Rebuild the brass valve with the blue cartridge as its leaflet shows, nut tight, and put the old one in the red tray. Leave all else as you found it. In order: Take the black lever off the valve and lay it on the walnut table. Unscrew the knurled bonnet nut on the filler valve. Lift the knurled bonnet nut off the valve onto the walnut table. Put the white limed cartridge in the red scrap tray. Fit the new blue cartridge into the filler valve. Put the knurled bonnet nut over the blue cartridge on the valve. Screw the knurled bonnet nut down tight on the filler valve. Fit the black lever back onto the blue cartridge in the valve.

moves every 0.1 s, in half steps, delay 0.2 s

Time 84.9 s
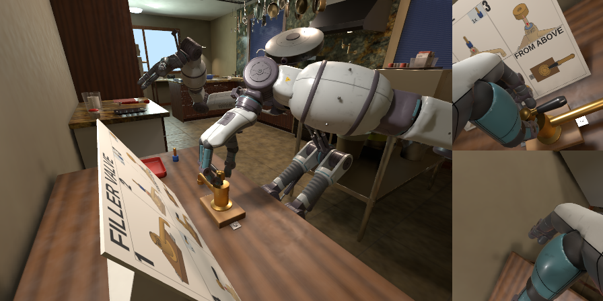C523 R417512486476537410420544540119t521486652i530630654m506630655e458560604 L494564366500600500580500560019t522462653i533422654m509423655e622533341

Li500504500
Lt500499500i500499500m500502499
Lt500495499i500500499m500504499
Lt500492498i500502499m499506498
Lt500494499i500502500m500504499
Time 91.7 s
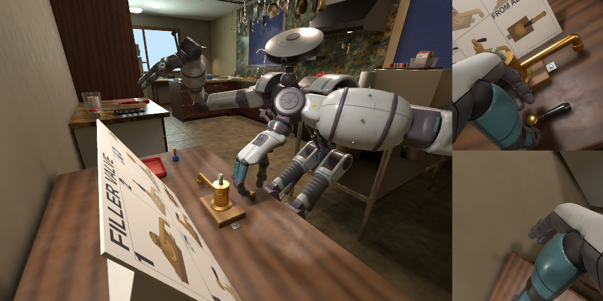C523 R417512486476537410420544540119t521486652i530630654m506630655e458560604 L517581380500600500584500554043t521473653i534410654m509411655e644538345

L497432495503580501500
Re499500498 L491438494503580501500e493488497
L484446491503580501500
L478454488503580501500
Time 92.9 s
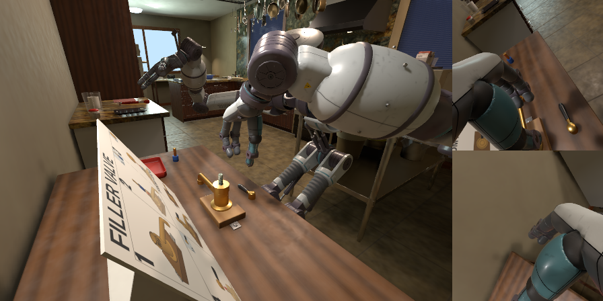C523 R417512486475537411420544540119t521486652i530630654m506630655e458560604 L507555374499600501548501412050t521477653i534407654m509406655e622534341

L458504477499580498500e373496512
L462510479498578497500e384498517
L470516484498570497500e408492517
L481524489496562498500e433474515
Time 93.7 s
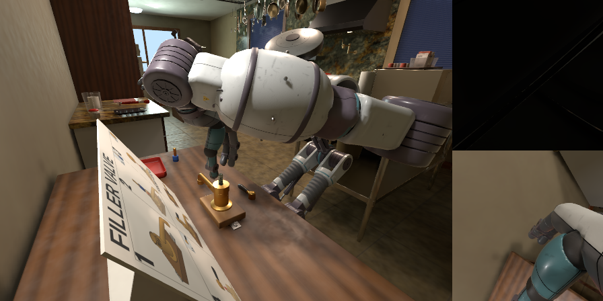C523 R417512486476537411420544540119t521486652i530630654m506630655e458560604 L494559366499600501450501413050t521477653i534407654m509406655e584528345

L501550497t500497500i500501500m500502500e494478506
L501532497t500494500i500505500m500506500
Li500508500
Lt500496500i500505500m500506500
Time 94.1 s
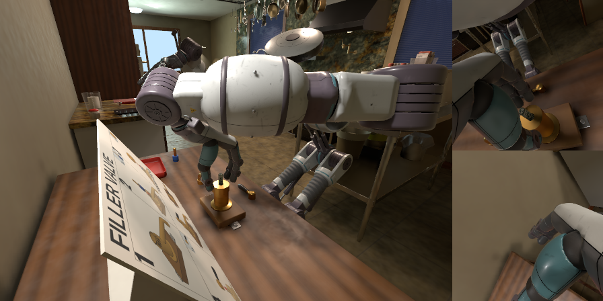C523 R417512487476537410420544540119t521486652i530630654m506630655e458560604 L494570366500600501427501432049t521477653i534407654m509407655e580516348

Lt500496500i500505500m500502500
Lt500494499m500504499
Lt502477494i499511497m499511496
Lt503463488i498518495m499518493
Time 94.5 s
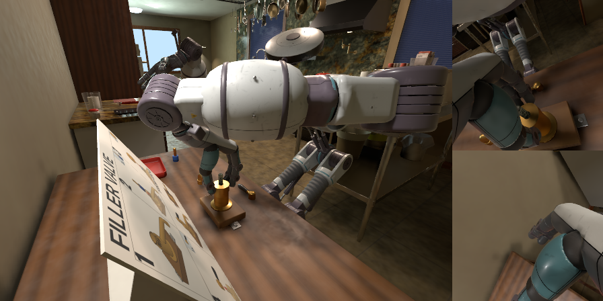C523 R418512486476537410420544540119t521486652i530630654m506630655e458560604 L494572366500600500427500431039t522472653i534413655m509412655e580517348

Lt504463487m499518493
Lt504464488i497519495m499519493
Lt503467489i497518495m499518494
Lt503469490i497517495m499517494
Lt503472491i498515496m500515495
Lt502475493i498513497m500513496
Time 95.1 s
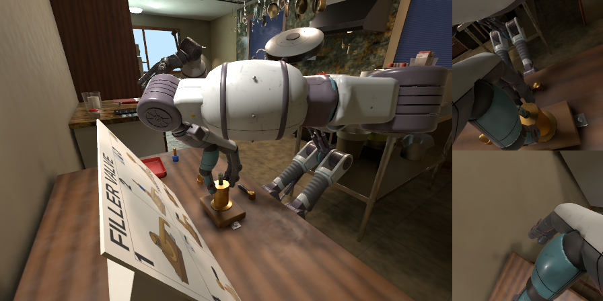C523 R417512486476537410420544540119t521486652i530630654m506630655e458560605 L494572366500600500427500431035t522469653i534414654m508414654e580517348

Lt502477494i498512497m500512496
Lt502479495i498511498m500511497
L499496503t501480495
Li499511498m500510497
L498498501t501480495i499510497
Lt501481496
Lt501482496m500509497
L498498501500492500500t501481496i498510498m500510497
L498498501500480500500t501479495
L500498500498454501500i498511498
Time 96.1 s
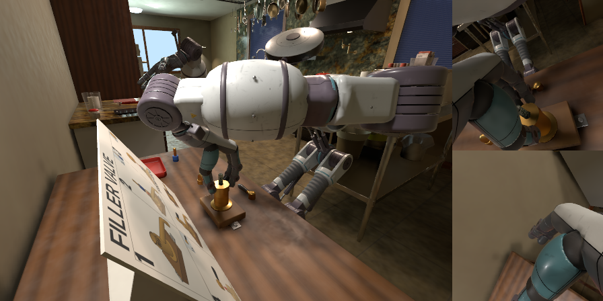C523 R418512486476537410420544540119t521486652i530630654m506630655e458560605 L494572366500600500427500431036t522470653i534414654m509414655e580517348

L500498500498420501500m499511496e559502485
L502498499500398500500t501481495m499510496
L502498499501390502500e599510480
L501500502501388502500t500490498i499505499m500505499
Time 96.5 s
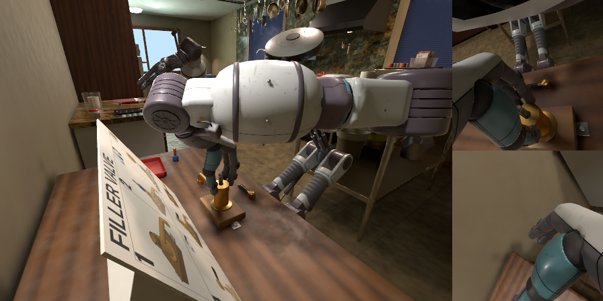C523 R417512486476537410420544540119t521486652i530630654m506630655e458560604 L494571366500600499452499412036t522470653i534414655m509414655e587518346

L501500502499388503500t500499500i500499500m501500500e624510488
L500500500499390503500t500499500
L500500500501396504500e610506499
L503502501501404504500i500501500m500501500
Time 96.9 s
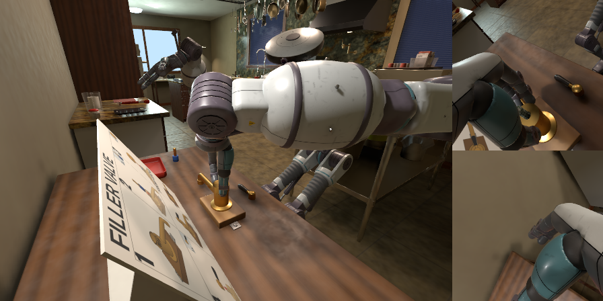C523 R418512486476537410420544540119t521486652i530630654m506630655e458560604 L494571366502600499527498404037t522472653i534414655m509414655e607520343

L504500502501412504500
L502502503499420503500
L501502502499422503500m499501500
L501502502498424501500t502496500m499502500e534524501
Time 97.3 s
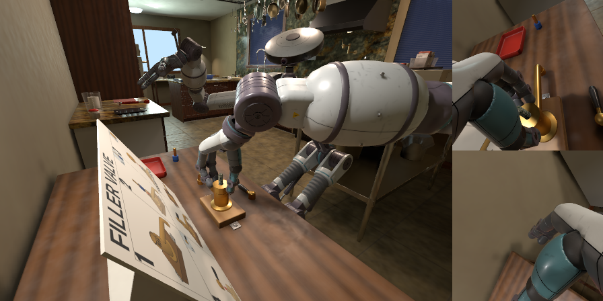C523 R417512486476537410420544540119t521486652i530630654m506630655e458560604 L494571366501600500582499442040t521473654i534413655m510413655e625521343

L501502502498424501500t502495500i500501500e521534498
L500502500498422501500t502495499e509532496
L500502500498418501500
L500500500497418499500m500503499
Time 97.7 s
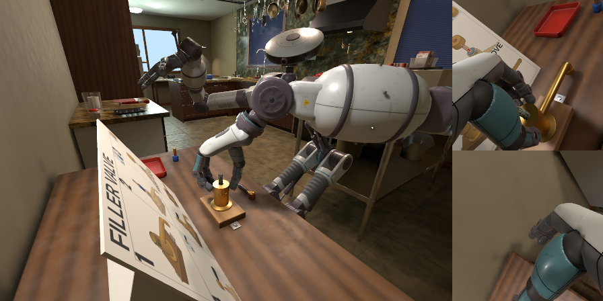C523 R418512487476537410420544540119t521486652i530630654m506630655e458560604 L495571366501600500600499492039t521472654i534413655m509412655e632525343

L498500501496414501500t502495499i499502499e456476498
L498502501496408501500
L499500503496400498500t502494499m501503499
L498500501496394498500t500495499i500503499e393460501
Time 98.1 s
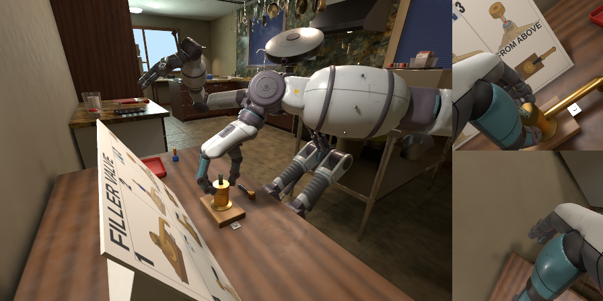C523 R418512486476537411420544540119t521486652i530630654m506630655e458560604 L495571366500600501588499548038t522472653i534413655m509413655e628525343

L498498501496390498500t499492499i499506499m500506498
L498498501495388496500t500487497i499508498m499508497e375456513
L498498501497402495500t501492499i499504500m500505499
L498496501497430495500t501500500i500499500m501500500
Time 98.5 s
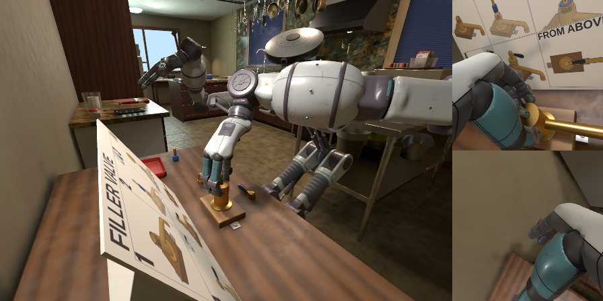C523 R417512486476537411420544540119t521486652i530630654m506630655e458560604 L494571366498600502534499594038t521471653i534414654m510413655e610518343

L499498503497466495500t501501500m501499500
L501500502498502497500t501501500i500499500m500499500
L502500499499538498500t501501500i500499500e533502495
L502500499500574500500t501502500i500499500m500499500
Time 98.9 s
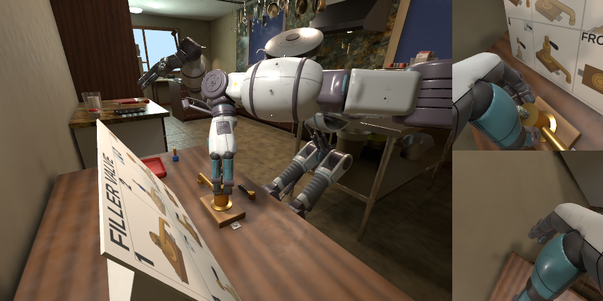C523 R417512486476537411420544540119t521486652i530630654m506630655e458560604 L494571366499600501484499599040t521472653i534412655m510411655e594515345

L503500501500600500500t500505500i500495500m500496500e605526485
L504502499501610502500m500495499
L503502498503610501500e618538494
L503502498504604502500m500499499
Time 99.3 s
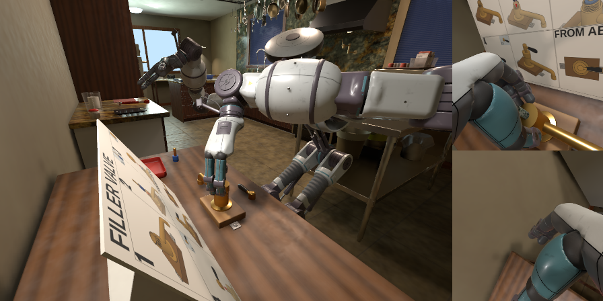C523 R417512487476537410420544540119t521486652i530630654m506630655e458560605 L494571367501600500528500596044t522474653i534410655m510409655e606517343

L502498499502598503500
L502500499502592503500e570526504
L501500497504586502500
L501500497504582502500
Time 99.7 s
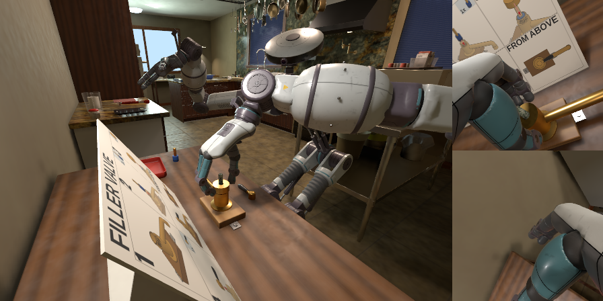C523 R418512486476537410420544540119t521486652i530630654m506630655e458560604 L494571367502600499585499553050t522477653i534407655m510406654e626524342

L501502497504580502500
L501500497504580502500
L501500497506582501500
L499500498504582499500e462494497
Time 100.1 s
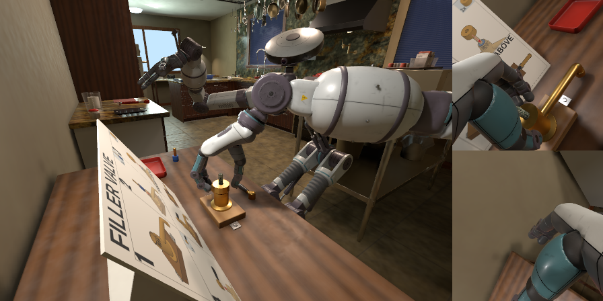C523 R418512486476537410420544540119t521486652i530630654m506630655e458560604 L495571366501600498600499497050t522477653i534407655m510406654e632528343

L497500499503584501500
L497500499502590499500
L499502498502596499500
L497500499503602498500e397496496
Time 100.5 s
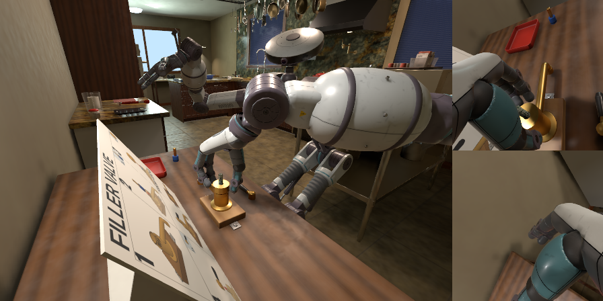C523 R418512486476537411420544540119t521486652i530630654m506630655e458560604 L495571366499600499582500443050t522477653i534407655m510406654e626527342

L497500499502608496500
L497498502501612497500e381486509
L498500501501612497500t500499500i500501500
L498498501501612497500t500495500i500505500m499504500e388486519
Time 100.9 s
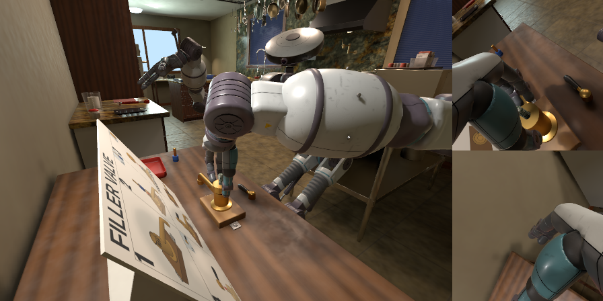C523 R418512486475537411420544540119t521486652i530630654m506630655e458560604 L494571366499600500526500403050t522477653i534407655m510406654e608528342

L498500501498612497500m499505500
L497500502498592497500t500495500i500506500m500505500e418480521
L498498501498560497500t500496500i500504500m500505500e448472515
L500498500498522497500t500499500i499502500m500501500e479466512
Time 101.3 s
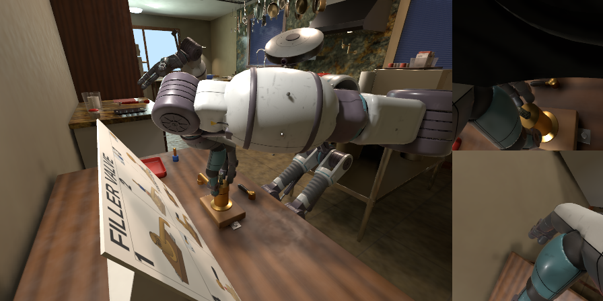C523 R417512486476537411420544540119t521486652i530630654m506630655e458560604 L494571366498600501450500413043t522474653i534411655m509409654e587526344

L502498499498490497500t501484496i499509498m500506498
L502500499499450498500t502476494i498513497m500509497e532490493
L502502499500414500500t501482496i499510498m500507498
L504500499500394500500t502482496i498511498m499508498
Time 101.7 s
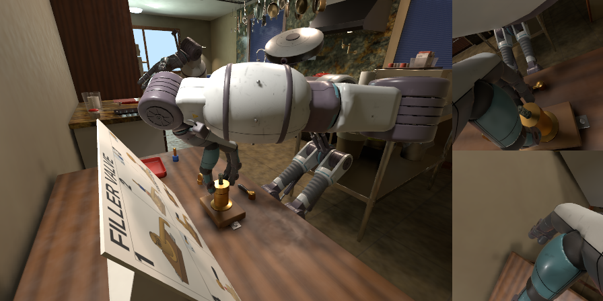C523 R418512487476537410420544540119t521486652i530630654m506630655e458560604 L494571366500600500432500426038t522471653i534412655m509413654e582521347

L504500499500388500500
L503500501501388502500t503481496e612514484
L503502501499388503500t503482496m500507498
L503502501499392503500t503484497i499509498m500506499
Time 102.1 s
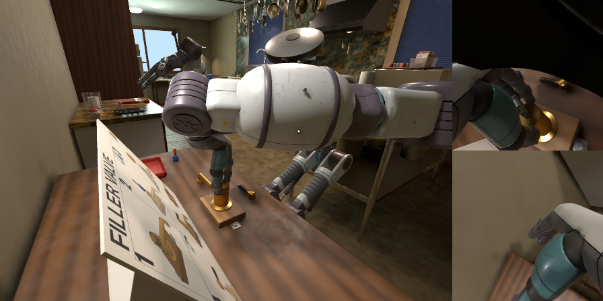C523 R418512486476537410420544540119t521486652i530630654m506630655e458560604 L494571366501600499492499400036t520470653i534414655m508414654e597523343

L503502501501394504500t502486497i499508498m500504499e605510500
L501502502501402504500t502488497i499507498
L502502503501410504500t502489498i499506499m500503500
L502504503499414503500t503490498e562502507
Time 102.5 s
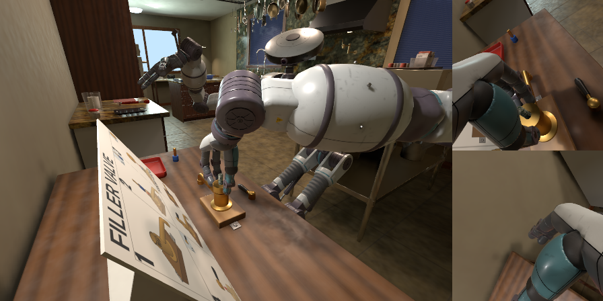C523 R418512486476537410420544540119t521486652i530630654m506630655e458560604 L494571366502600499563498422036t521471653i534414655m508415654e618525342

L501504502499418503500t503487498m500504499
L502502503499422503500
L501504504498422501500t503488498e512518499
L499504503498420501500m500504499
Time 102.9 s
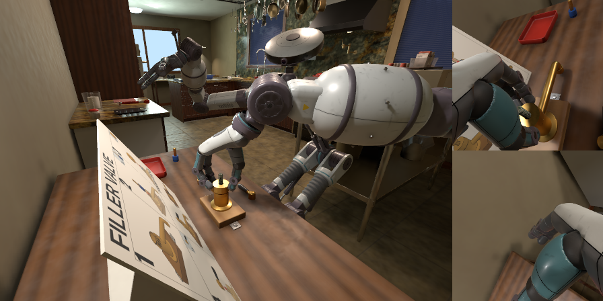C523 R418512486476537410420544540119t521486652i530630654m506630655e458560604 L495570366501600500596499473037t520471653i534414655m508414654e631525343

L499504503498418501500t504490498
L499502503497416499500i499505499m500503499
L499502503497410499500
L498502504497406499500
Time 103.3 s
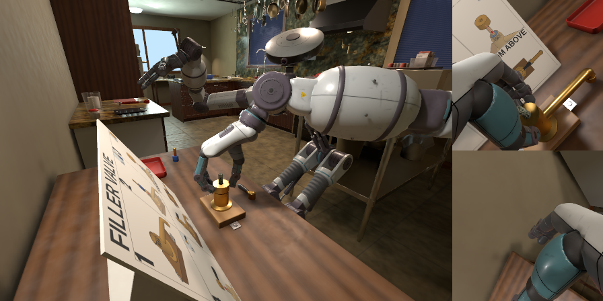C523 R418512486476537410420544540119t521486652i530630654m506630655e458560604 L495570366500600501596500528037t521471653i534414655m508414654e632527343

L498502504496398498500t502489498i500507499m500504499e405462498
L497500502498392497500t502487498m500505499
L497500502496388498500i499508498e371460511
L497500502495392496500t502490498i499506499m500504499
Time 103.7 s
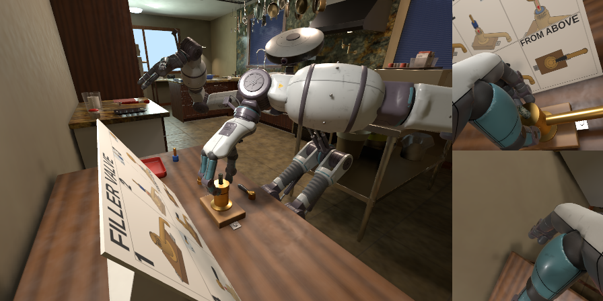C523 R418512486475537411420544540119t521486652i530630654m506630655e458560604 L495571366499600501560499580037t521470653i534413655m508413654e619522342

L497500502497416495500t501496499i499502499m500502499e400476516
L497500502497444495500t501500500i500499500m500499500e437472513
L498500501498472497500t501501500
Lt501501500i500499500m500499500
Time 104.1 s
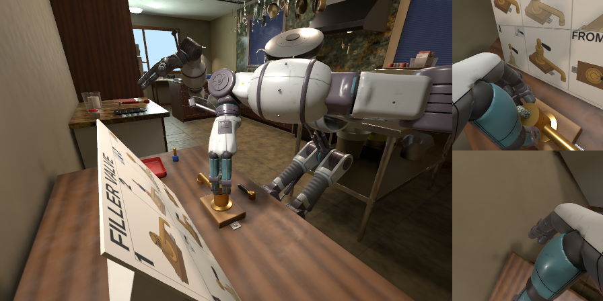C523 R417512486475537411420544540119t521486652i530630654m506630655e458560604 L494571366499600501493499600037t520471653i534413655m508413654e597516344

Lt501501500i500499500
L500500500t501503500i500497500m500498500
Lt500505500i500493500m500495500
Li500495500m500494500
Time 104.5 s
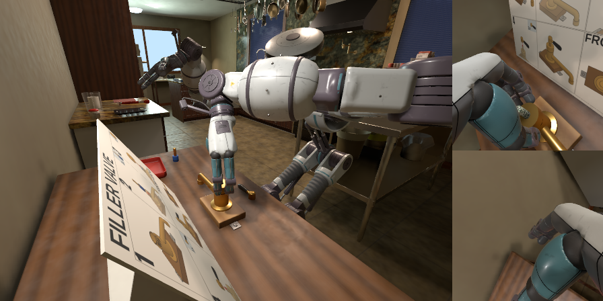C523 R418512486476537410420544540119t521486652i530630654m506630655e458560604 L494571366500600500481500598041t521472653i534412655m508411655e593514345

Lm501497500
L502502499
Li500501500
Lm500501500
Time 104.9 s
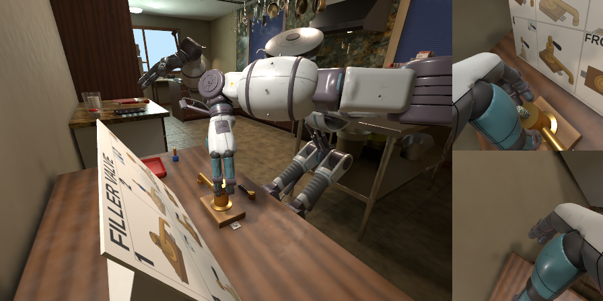C523 R417512486476537410420544540119t521486652i530630654m506630655e458560604 L494571366500600500481500598051t521477653i534406655m508406655e593514345

hold
hold
L500500500500514500500
L500500500500532500500
L503500501501564502500e567510489
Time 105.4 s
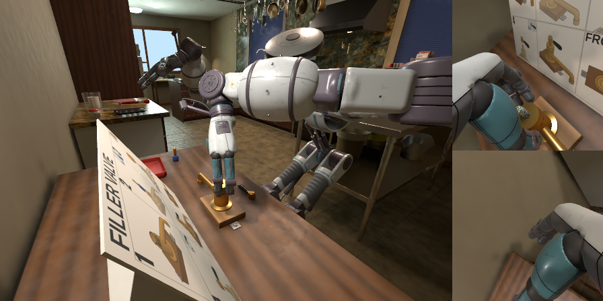C523 R417512486476537410420544540119t521486652i530630654m506630655e458560604 L494571366500600500481500598050t521477653i534407655m509407654e593514345

L504500499503590501500
L504500499503608501500e623530486
L503500498502610503500
L501500497502606503500
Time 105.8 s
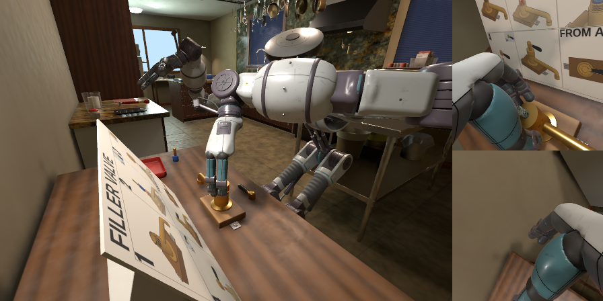C523 R417512486476537410420544540119t521486652i530630654m506630655e458560604 L494571367501600500521500598050t521477653i534407655m509407654e604516343

L501500497502600503500e597536501
L501500497504594502500
L502498499505588504500
L501500497505584504500
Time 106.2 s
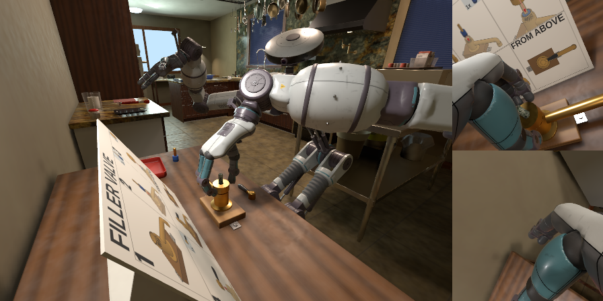C523 R418512486476537410420544540119t521486652i530630654m506630655e458560604 L495571366502600499581499558050t521477653i534407655m509407654e625523342

L498500497505582504500
L498500497504580502500e503504501
L499498498504580502500
L499496498503580501500
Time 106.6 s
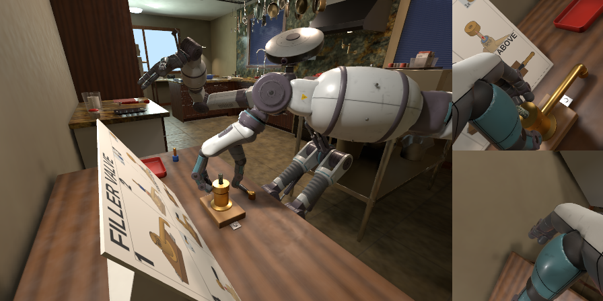C523 R418512486476537410420544540119t521486652i530630654m506630655e458560604 L495571366501600499600499502050t521477653i534407655m509407654e632528343

L499498498503582501500
L499500498503586501500
L497500499503594498500e420494495
L497500499503600498500
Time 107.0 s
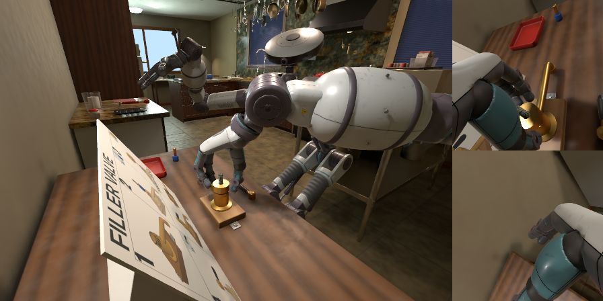C523 R418512487476537411420544540119t521486652i530630654m506630655e458560604 L495571366500600499586500448050t521477653i534407655m509407654e627528342

L496498501502606499500e392490500
L497500499501610497500
L496496501501612497500e376486512
L497498502501612497500t500497500i500504500m500503500
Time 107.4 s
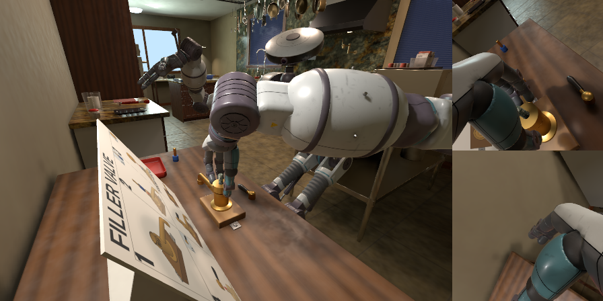C523 R417512486475537411420544540119t521486652i530630654m506630655e458560604 L495571366499600500533500406050t521477653i534407655m509407654e611527341

L497498502498612497500t500495500i500506500m500505500e392486521
L498500501498602497500i500506500m500505500e409482522
L498498501499574496500t500496500i500505500m500505500e437472518
L500496500498538497500t500496500i500502500e470472513
